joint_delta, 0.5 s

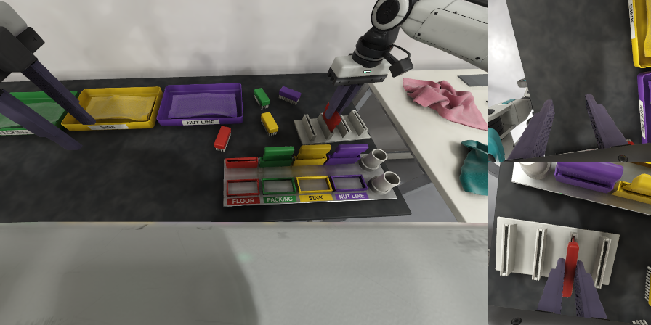R joints 89 44 -89 81 90 -91 29, 539 -279 81, 0 0 -100, -12 99 0, 15. L joints 106 70 -78 121 108 -109 -35, 347 311 221, 0 0 -100, 100 1 0, 50. Torso joints 364. Base. Head 0 60. Camera 137 0 466, 50 0 -87, 0 -100 0

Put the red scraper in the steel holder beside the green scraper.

R550496496494529463500485 L502499501499502498500500 T499 B500500500
